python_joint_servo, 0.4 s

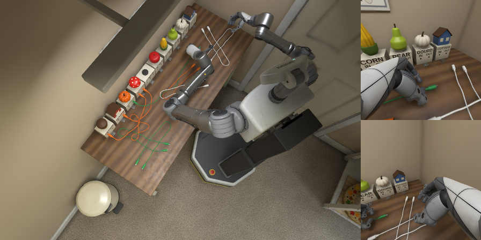R joints 14 47 -16 129 34 -73 76, 599 -272 173, 18 51 -84, 94 -34 0, 40, tips 14 23 134, 25 79 135, 6 79 135, -11 80 131. L joints 38 21 -64 98 0 -70 113, 640 -56 33, 19 -51 -84, -93 -36 0, 5, tips 17 -35 122, 18 -66 124, 7 -47 80, -11 -44 71. Torso joints 766. Base. Camera -37 611 1513, 21 -20 -96, -55 -84 6
right.servo_j([0.251, 0.828, -0.284, 2.256, 0.585, -1.280, 1.334])
right.gripper.move(0.040)
right.move_thumb(0.014, 0.023, 0.134)
right.move_index(0.025, 0.079, 0.135)
right.move_middle(0.006, 0.079, 0.135)
right.move_ring(-0.011, 0.080, 0.131)
left.servo_j([0.672, 0.360, -1.124, 1.717, 0.009, -1.218, 1.967])
left.gripper.move(0.005)
left.move_thumb(0.017, -0.035, 0.122)
left.move_index(0.018, -0.066, 0.124)
left.move_middle(0.007, -0.047, 0.080)
left.move_ring(-0.011, -0.044, 0.071)
torso.move(0.766)
base.move(0.000, 0.000, 0.000)

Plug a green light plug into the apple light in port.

right.gripper.move(0.039)
left.servo_j([0.683, 0.293, -1.134, 1.605, -0.014, -1.172, 1.977])
left.gripper.move(0.011)
left.move_thumb(0.016, -0.031, 0.122)
left.move_index(0.017, -0.070, 0.124)
